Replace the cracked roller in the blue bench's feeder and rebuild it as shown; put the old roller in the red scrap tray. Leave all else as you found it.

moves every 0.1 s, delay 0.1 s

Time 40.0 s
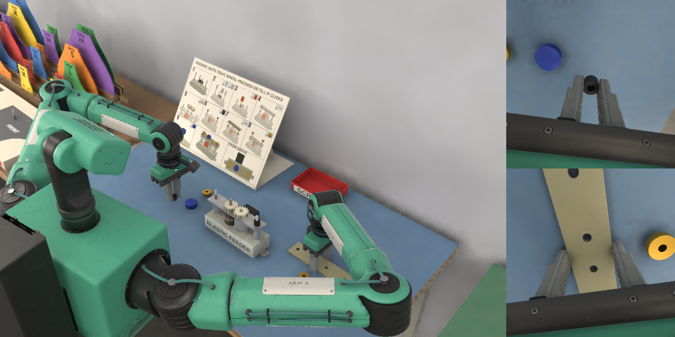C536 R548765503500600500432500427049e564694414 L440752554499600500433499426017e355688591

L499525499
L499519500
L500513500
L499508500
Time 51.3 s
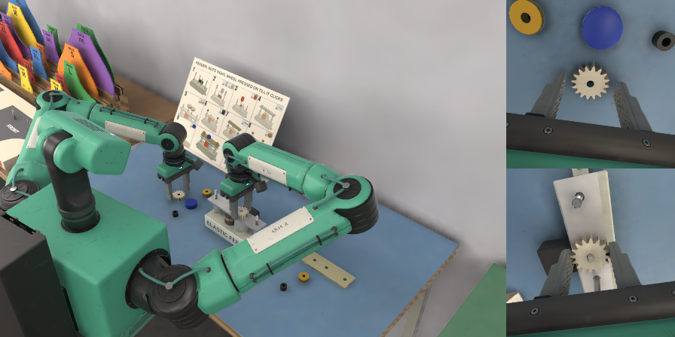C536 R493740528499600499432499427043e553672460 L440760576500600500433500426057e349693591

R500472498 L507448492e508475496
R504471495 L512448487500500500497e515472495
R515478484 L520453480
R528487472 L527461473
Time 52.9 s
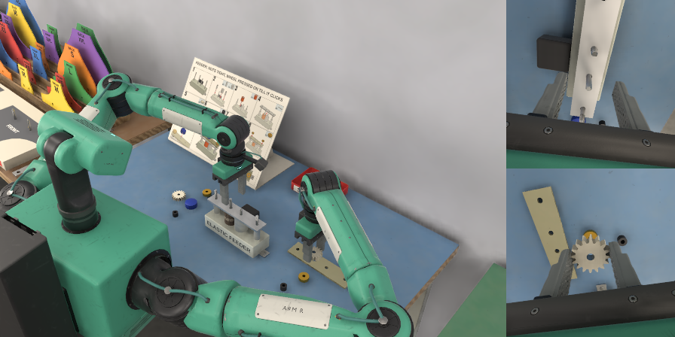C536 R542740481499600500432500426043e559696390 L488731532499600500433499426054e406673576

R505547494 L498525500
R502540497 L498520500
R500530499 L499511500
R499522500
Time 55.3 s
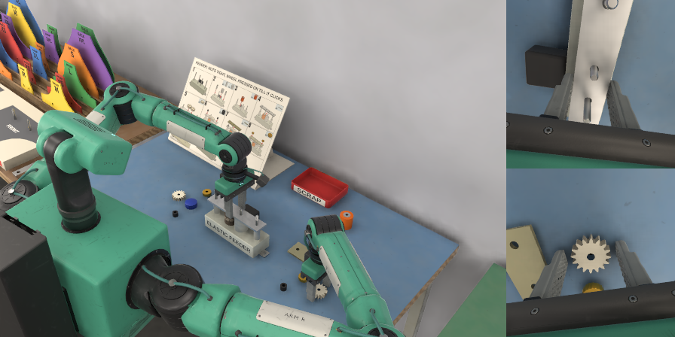C536 R544764479500600499432499426058e558701388 L488742533499600500433499426039e407678577

R498466501e500491501 L498489500
R495453503e501488504 L498479500e498487496
R490448506 L498470500
R486448511500500500496 L497465502
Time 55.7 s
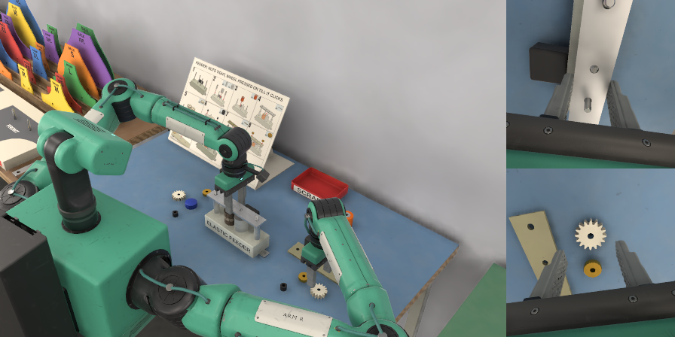C536 R543749480500600500432500426058e558698389 L488736533499600500433499426039e406676576

R480453519 L488471510
R473460526 L477479521
R466472532e506470542 L465489531e462498517
R462483536e504470547 L459495537e455500519
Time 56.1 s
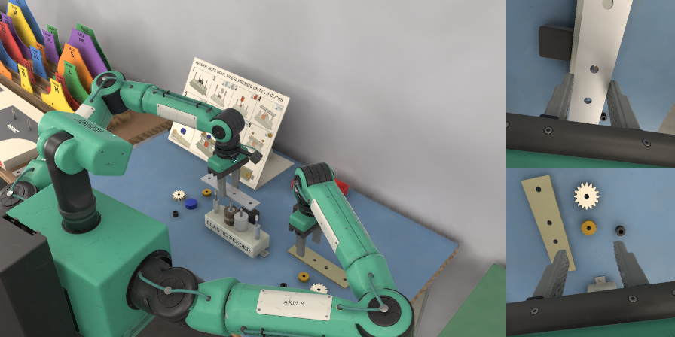C536 R532730490500600499432499426054e561686404 L480725540500600500433500426039e395671580

R460492537e502472551 L457498539
R459497538 L457499540
R460500538 L457500539
R460500538 L457499539
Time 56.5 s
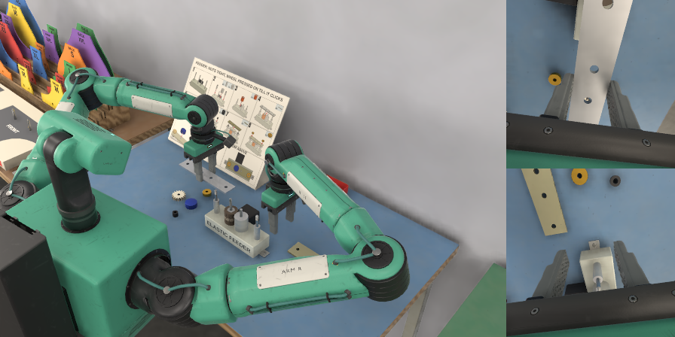C536 R516728506500600499432499426054e560675426 L461725557500600499433500426039e373673587

R459499538e490482556 L457499539e450508507
R459499538e486482555 L457499539e451507504
R459499538e484485555 L458500538e453509502
R460500537e482489553 L461502536e458512501
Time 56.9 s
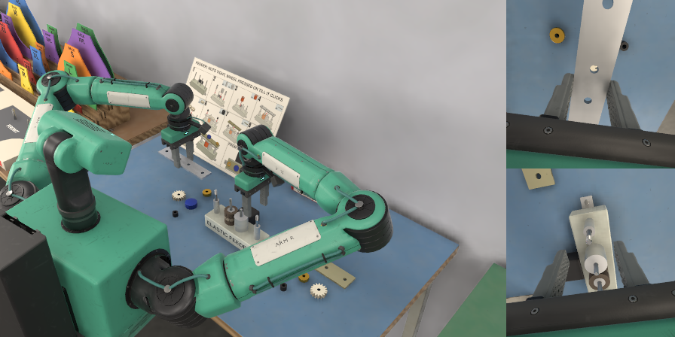C536 R498728522500600499432499426054e554668450 L443725573500600499433500426039e351677588

R464503535e481493548 L471507527e470511500
R469507530e482498542 L482509516
R480514518e490504528 L492506506
R492521507e498509515
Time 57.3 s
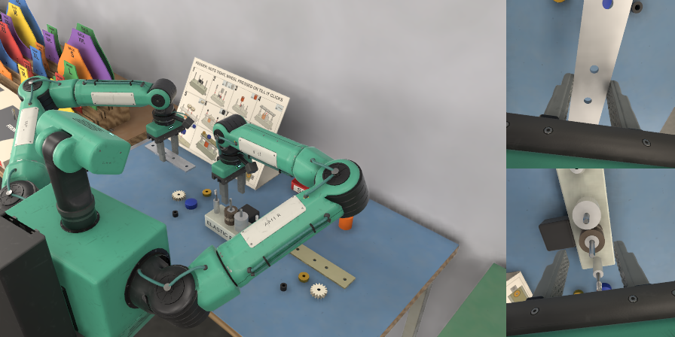C536 R485731535500600499432499426054e547666467 L434729582500600499433499426039e342681588

R499526500e502513508
R500528498e504514505
R500525499e503513505
R500520499
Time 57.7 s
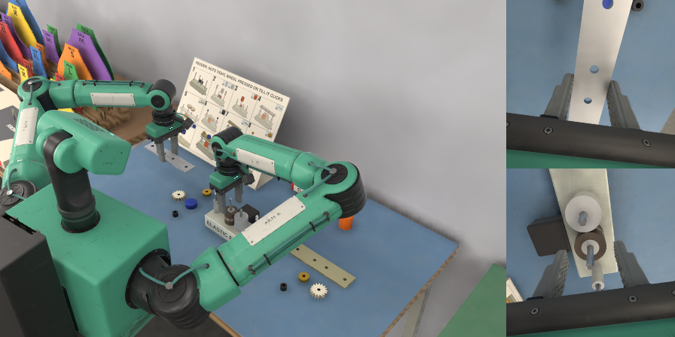C536 R485742535500600499432499426054e547670470 L434729582500600500433499426039e342681588

R500511499
hold
hold
hold
hold
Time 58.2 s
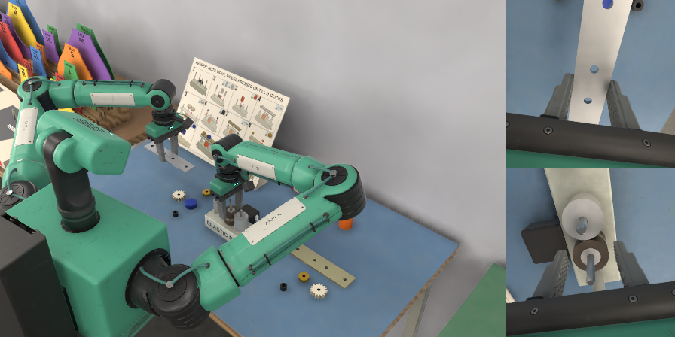C536 R485746535500600499432499426054e548672471 L434729582500600499433499426039e342681588

hold
L501499498
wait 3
R500499499501500500480
hold
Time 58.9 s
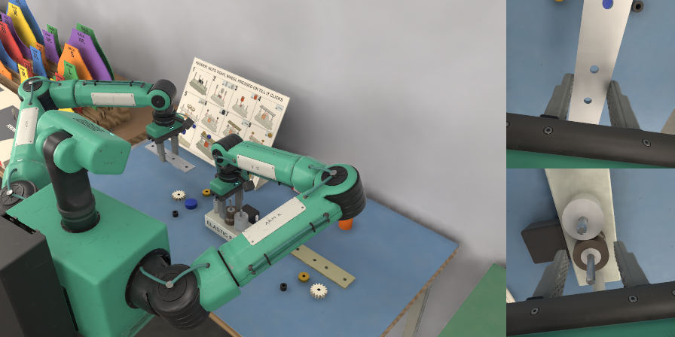C536 R485746535500600499432499426054e548672471 L435729581500600499433499426039e342681588

hold
hold
R499498499
R499490499
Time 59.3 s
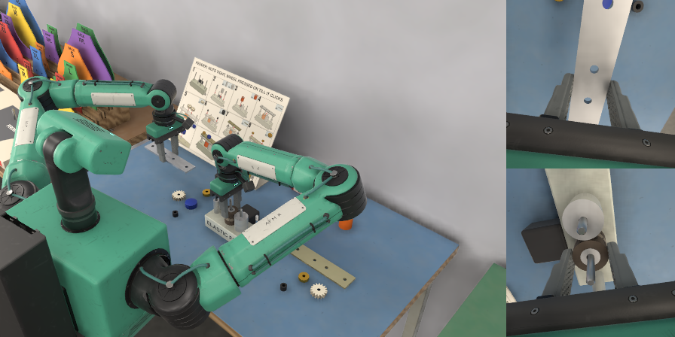C536 R485746535500600500432500426039e548672470 L435729581500600499433499426039e342681588

R500481499
R500472498
R500468498
R499465499
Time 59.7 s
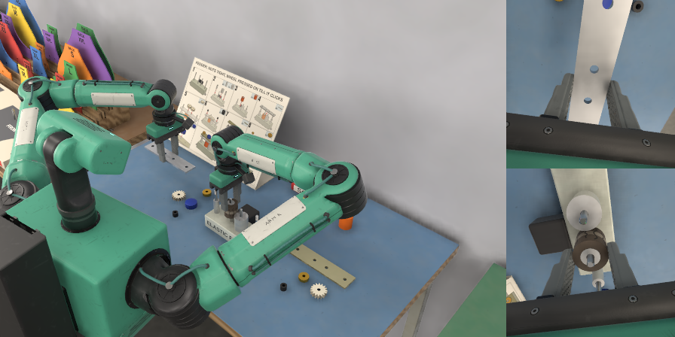C536 R485735535500600500432500426039e547668468 L435729581500600499433499426039e342681588

R500466499e495485496
R502468500e495486496
R506472502e497490496
R519480510e500498497
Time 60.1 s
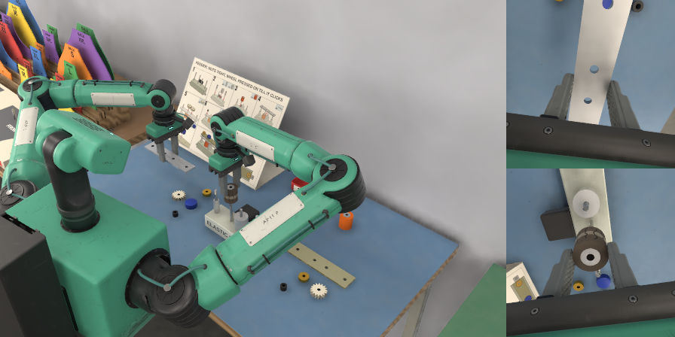C536 R486722536500600500432500426039e546662466 L434729581500600499433499426039e342680588

R533488517e503505498
R543496523e505509500
R547498525
R547499525
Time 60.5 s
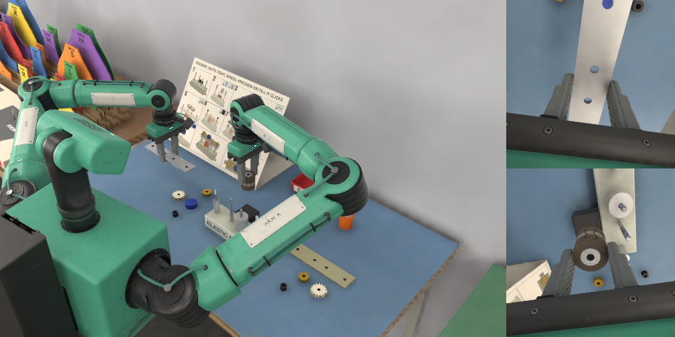C536 R500719544499600500432499426039e547664465 L435729581500600499433499426039e342680588

R547499525
R548499526
R548500526500500499500
R547500526e494507517
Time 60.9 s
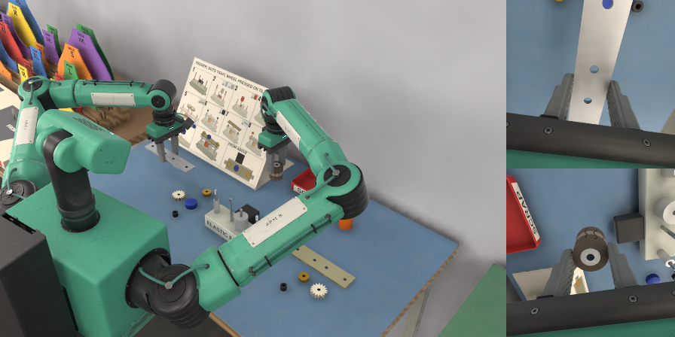C536 R523719557499600499432499426039e548670468 L435729581500600500433499426039e342680588

R547500526e492507520
R547502526e491510523
R546508525e490512527
R542519524
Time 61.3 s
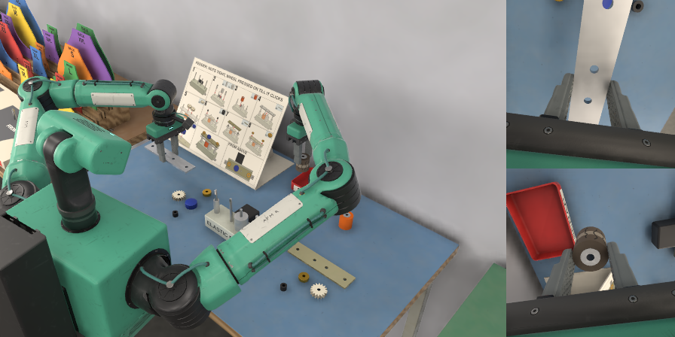C536 R540720567499600499432499426039e545672474 L434729581500600500433500426039e342681588

R537529521
R527540515
R517543509
R508537504
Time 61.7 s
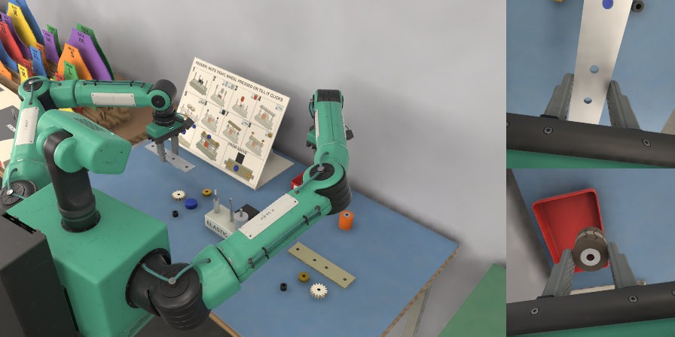C536 R554734576500600499432499426039e542680483 L435729581500600499433499426039e342680588

R503525501
R500512499
hold
R499499499
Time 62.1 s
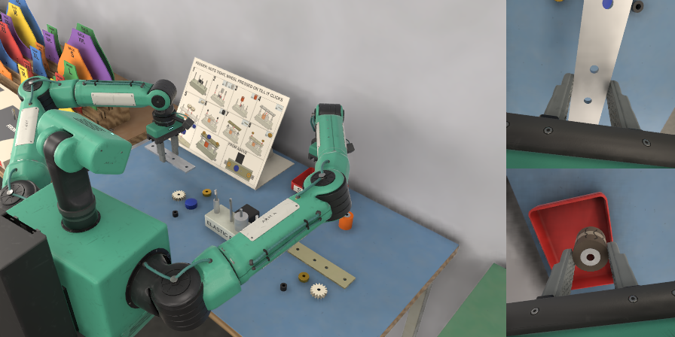C536 R556743577500600500432500426039e543686484 L435729581500600499433499426039e342680588

hold
R500500499
R502505501
R503511503
R502519502
R501523501
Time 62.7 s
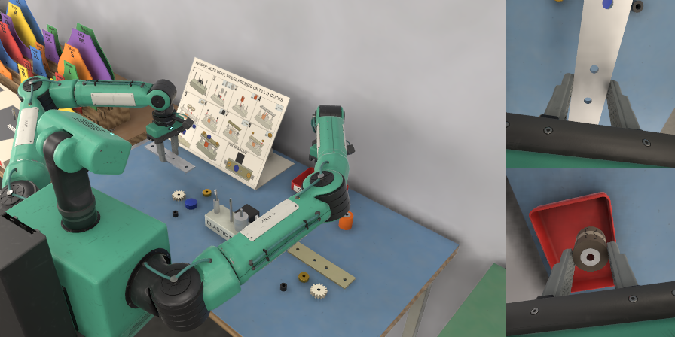C536 R556746578500600500432500426039e543688486 L435729581500600500433499426039e342680588

R500520499
R500514499
R499509499
R499507499
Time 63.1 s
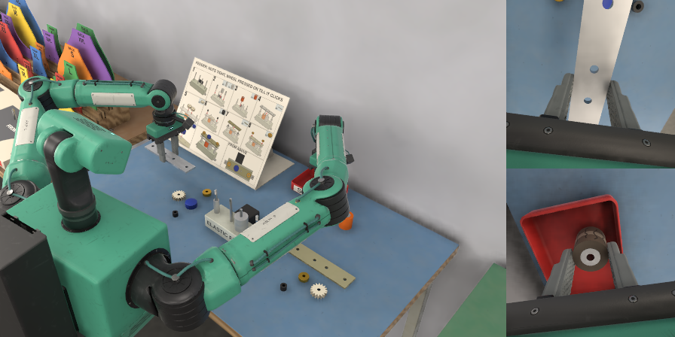C536 R557754578500600500432500426039e543692486 L435729581500600499433499426039e342680588

hold
R500501498
hold
hold
R500500498500500500515
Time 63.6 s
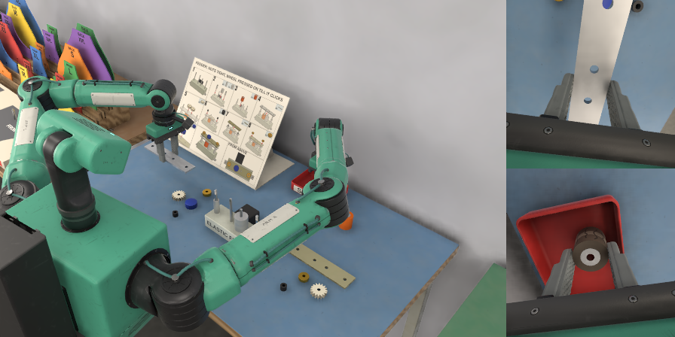C536 R557756578500600500432500426039e543693486 L434729581500600499433499426039e342680588

hold
hold
R499497499
R499490499
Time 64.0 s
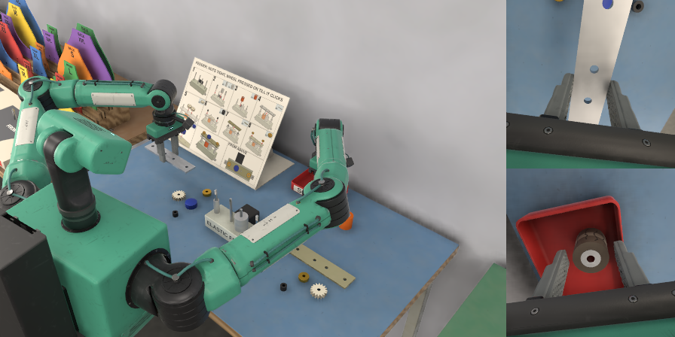C536 R557757578500600500432500426054e543693486 L435729581500600499433499426039e342680588

R500482497
R503475489
R507472478500500500510
R512477465
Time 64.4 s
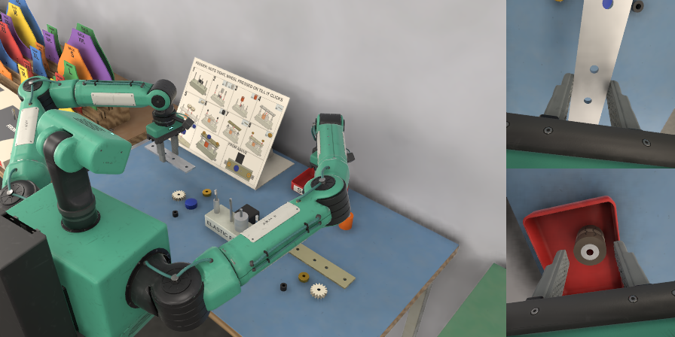C536 R557751577500600500432500426054e544690484 L435729581500600499433499426039e342680588

R515487456e521491461
R518495451e521493457
R518498451
R516502454
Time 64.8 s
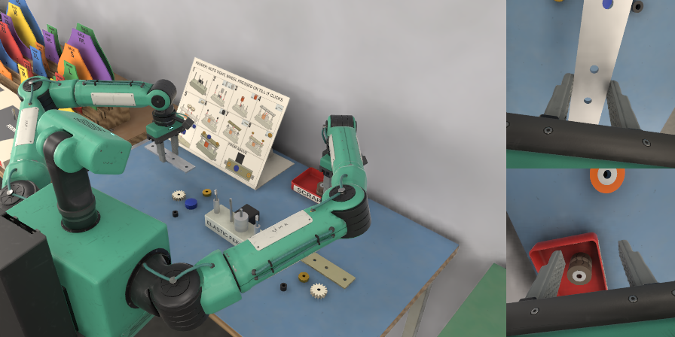C536 R564744560500600500432500426064e553685467 L435729581500600499433499426039e342680588

R514505459
R509509472
R504510485
R500507495
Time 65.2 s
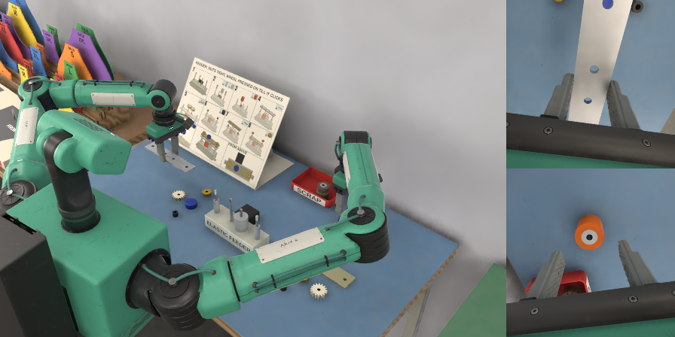C536 R570747544500600500432500426064e560686451 L435729581500600500433499426039e342680588

R500502498
hold
hold
R500505502
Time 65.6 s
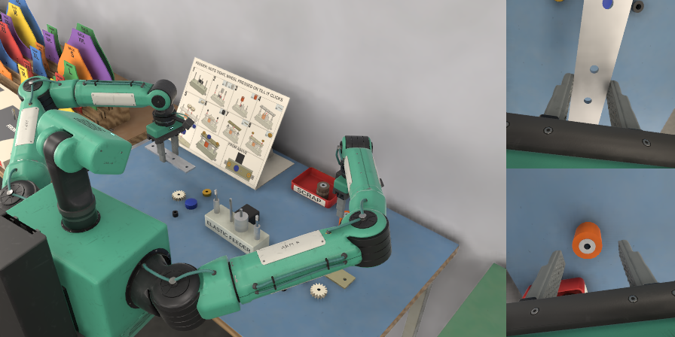C536 R570749542500600500432500426064e560687450 L435729581500600499433499426039e342680588

R500512504
R500518504
R499520502
R499518500
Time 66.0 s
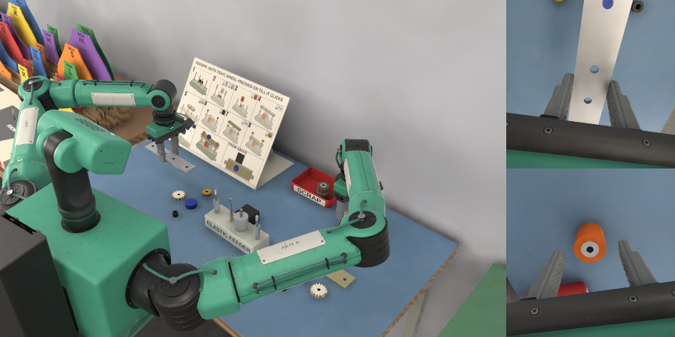C536 R571753544500600500432500426064e560689452 L435729581500600500433499426039e342680588

R499514499
R499507499
R499502499
hold
